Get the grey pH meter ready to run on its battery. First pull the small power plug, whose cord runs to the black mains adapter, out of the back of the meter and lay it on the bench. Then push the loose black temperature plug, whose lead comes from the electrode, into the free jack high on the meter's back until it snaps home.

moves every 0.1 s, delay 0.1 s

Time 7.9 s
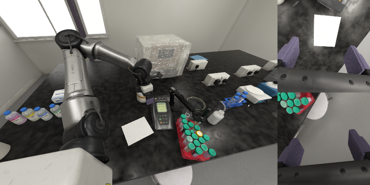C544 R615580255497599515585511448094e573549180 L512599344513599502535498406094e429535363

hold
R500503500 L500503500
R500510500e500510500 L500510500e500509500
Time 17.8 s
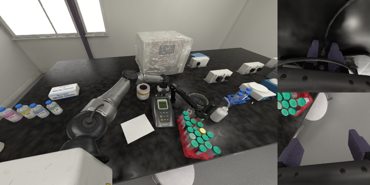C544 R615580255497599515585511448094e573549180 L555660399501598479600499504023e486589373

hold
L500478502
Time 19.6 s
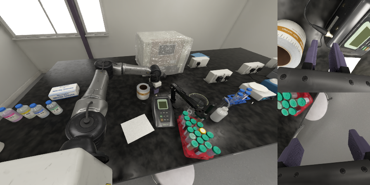C544 R615580255497599515585511448094e573549180 L534630388512599497536493407026e448574376

L480501487506531493500
L481501487506531493500
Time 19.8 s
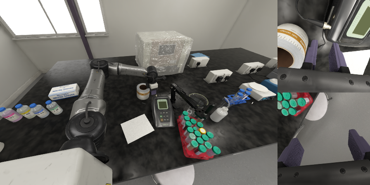C544 R615580255497599515585511448094e573549180 L529631385516599498514496401026e442573375

L481502487506530494500
L483507488505528495500
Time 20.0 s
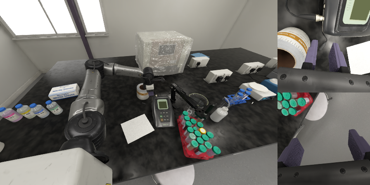C544 R615580255497599515585511448094e573549180 L525631382521598499491501400026e436572374

L485515489504525495500
L490529493502516497500
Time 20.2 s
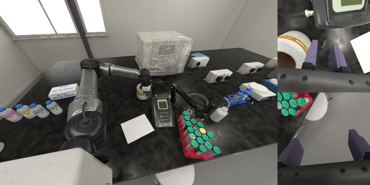C544 R615580255497599515585511448094e573549180 L521633379525597497466506406026e430570372

L495538496501506499500e504504502
L499528499
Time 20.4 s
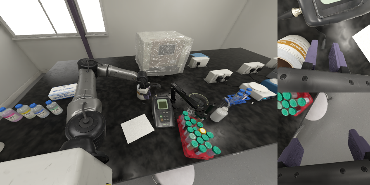C544 R615580255497599515585511448094e573549180 L519638378527596496458508410026e429570371

L500510500
hold
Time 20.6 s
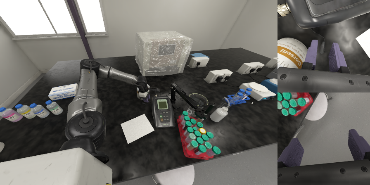C544 R615580255497599515585511448094e573549180 L519645377527596496457509410026e431571372

hold
L501515500
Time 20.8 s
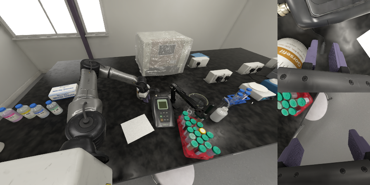C544 R615580255497599515585511448094e573549180 L519645378527596496457509410026e431571372

L501529500
L501531500
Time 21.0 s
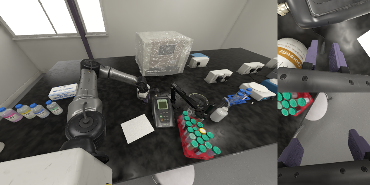C544 R615580255497599515585511448094e573549180 L519649378527596496457508410026e433572373

L500524500
L500518500
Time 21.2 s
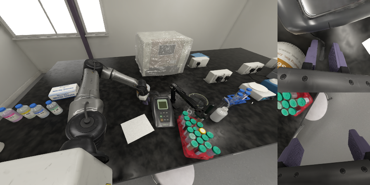C544 R615580255497599515585511448094e573549180 L519654378527596496457508410026e434572373

L500514500
L500507500
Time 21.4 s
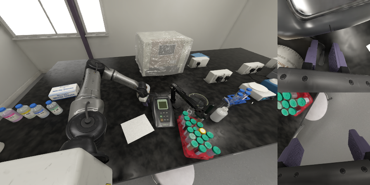C544 R615580255497599515585511448094e573549180 L519659378527596496457508410026e437573374

hold
hold
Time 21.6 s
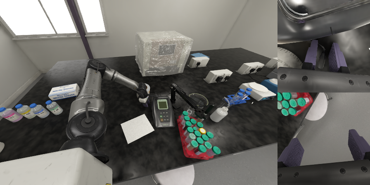C544 R615580255497599515585511448094e573549180 L519660378527596496457508410026e437573374

L501501500
L501501499500500500474
L502501499
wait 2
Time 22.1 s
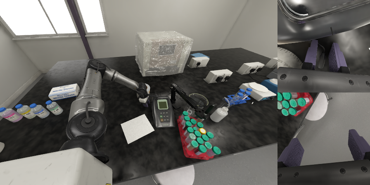C544 R615580255497599515585511448094e573549180 L519660378526596496457508410026e438573374

hold
hold
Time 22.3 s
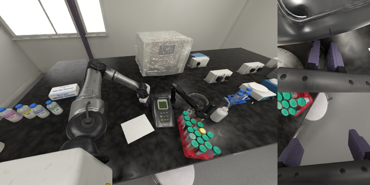C544 R615580255497599515585511448094e573549180 L519660377526596496457508410011e438573374

hold
hold
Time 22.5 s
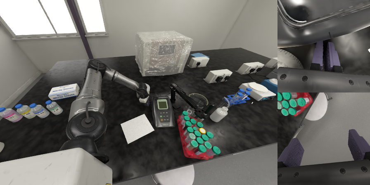C544 R615580255497599515585511448094e573549180 L520660377527596496457508410008e438573374

L499499501
L499491500
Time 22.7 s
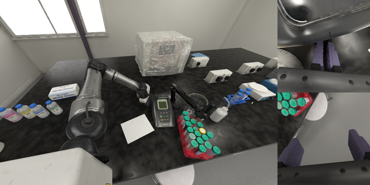C544 R615580255497599515585511448094e573549180 L520660377527596496457508410008e438573374

L499479500
L500464500
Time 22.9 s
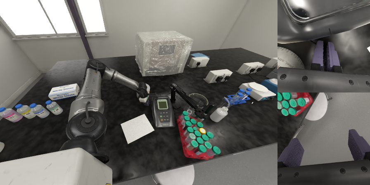C544 R615580255497599515585511448094e573549180 L519657377527596496457508410007e437573374

L500457500e482498495
L500470500e489501496
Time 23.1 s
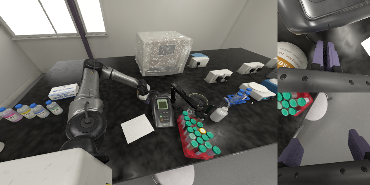C544 R615580255497599515585511448094e573549180 L519647378527596497457509410007e432572372

L500489500e495500498
L500499499500500500500
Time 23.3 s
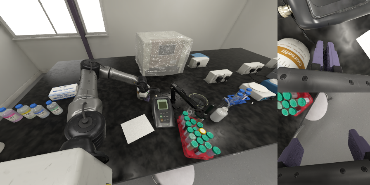C544 R615580255497599515585511448094e573549180 L519644378527596496457508410007e431571372

L500500500
L501498501500498500500
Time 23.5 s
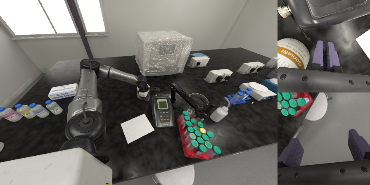C544 R615580255497599515585511448094e573549180 L519643377527596496457509410007e431571372

L503490504500487500500
L505481506500474500500
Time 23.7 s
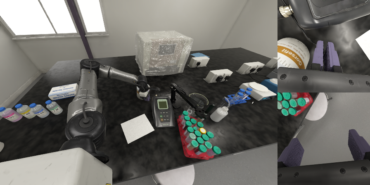C544 R615580255497599515585511448094e573549180 L520642378527596497460508409007e431571372

L506477508500468500500
L507477509501468500500
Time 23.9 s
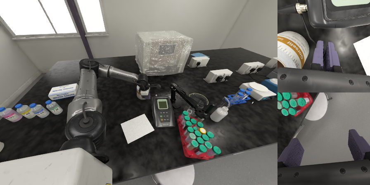C544 R615580255497599515585511448094e573549180 L521637380527596505487508401007e430570372

L509480510501468501500
L510483511500467501500
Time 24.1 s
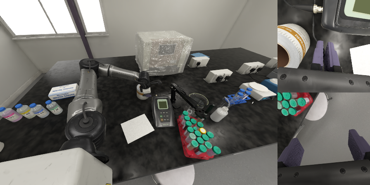C544 R615580255497599515585511448094e573549180 L522633381525596510504509400007e431570372

L512488513500467500500
L513492515501467500500
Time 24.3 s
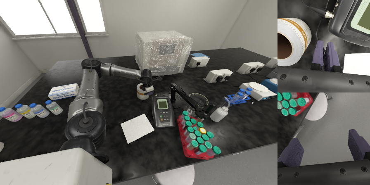C544 R615580255497599515585511448094e573549180 L525629384521596517534509406007e435571373

L515496517501467500500
L517499518501467500500
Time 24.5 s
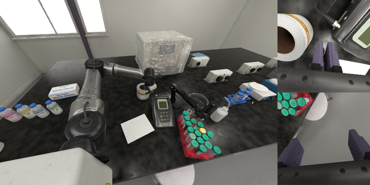C544 R615580255497599515585511448094e573549180 L528628388516596522555509417007e440572375

L518501519500467500500
L518501519500467501500
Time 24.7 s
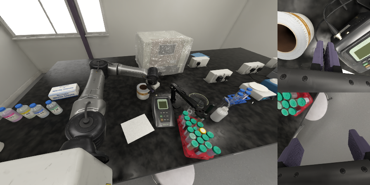C544 R615580255497599515585511448094e573549180 L531628391512596524569510428007e443573375

L517501518501468501500
L517500517501468500500
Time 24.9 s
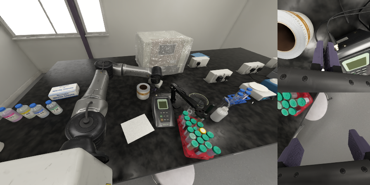C544 R615580255497599515585511448094e573549180 L535629395505596526584510447007e450574377

L516501517501468500500e532504502
L516504516501468500500e532503501
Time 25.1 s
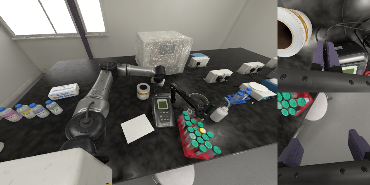C544 R615580255497599515585511448094e573549180 L538629399499596527594510468007e456576377

L515514513501473500500e528505499
L511524508500480500500e524507499
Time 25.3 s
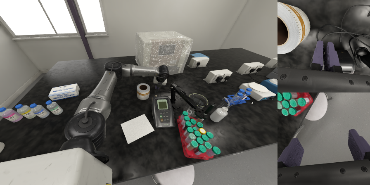C544 R615580255497599515585511448094e573549180 L542631402493596527599510490007e463577377

L506530503500489500500
L502528499
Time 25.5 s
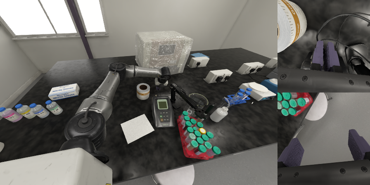C544 R615580255497599515585511448094e573549180 L544638403489596525599510504007e470579377

L500518498
L499506499
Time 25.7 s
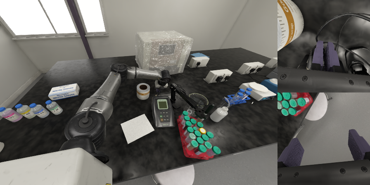C544 R615580255497599515585511448094e573549180 L544642403489596525599510504007e471580377

hold
hold
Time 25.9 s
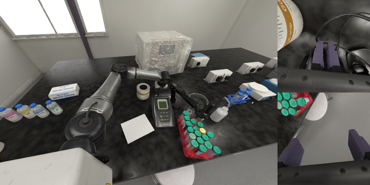C544 R615580255497599515585511448094e573549180 L544642403489596525599510504007e471580377

hold
L500500495500499500500
L500500491500498500500
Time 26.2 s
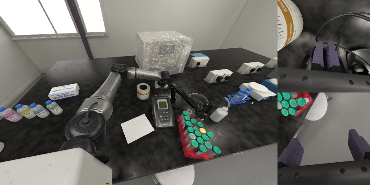C544 R615580255497599515585511448094e573549180 L544642403489596525599510504007e471580377

L501500490500498501500
L501500492
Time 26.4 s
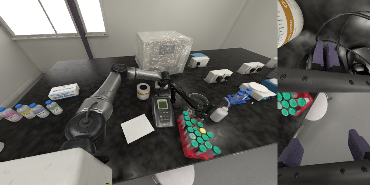C544 R615580255497599515585511448094e573549180 L544642400489596525599510506007e471580377

L501500494500500500500
L500500495
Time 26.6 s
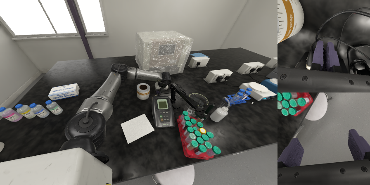C544 R615580255497599515585511448094e573549180 L544642399488596525599511506007e471580377

L499500496
L500500496
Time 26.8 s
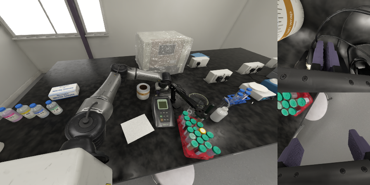C544 R615580255497599515585511448094e573549180 L544642398488596525599510506007e471580377

hold
hold
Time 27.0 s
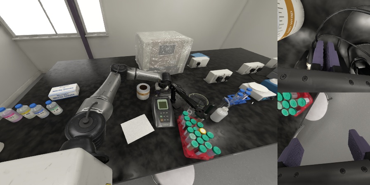C544 R615580255497599515585511448094e573549180 L544642398488596526599510506007e470580377

L500501500
L500501502
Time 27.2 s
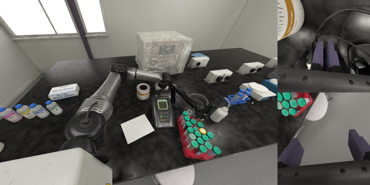C544 R615580255497599515585511448094e573549180 L544642398488596526599510506007e470580377

hold
hold
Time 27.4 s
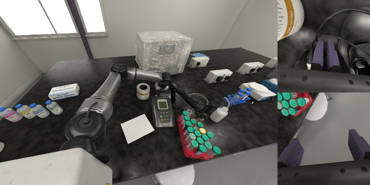C544 R615580255497599515585511448094e573549180 L544642398488596525599510506007e471580377

hold
L500501501501500500510
L501501500501500500506
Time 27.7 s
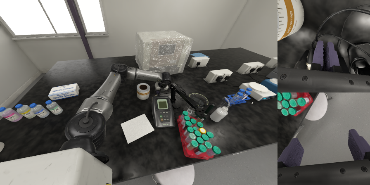C544 R615580255497599515585511448094e573549180 L544642398488596525599510506007e471580377

hold
hold
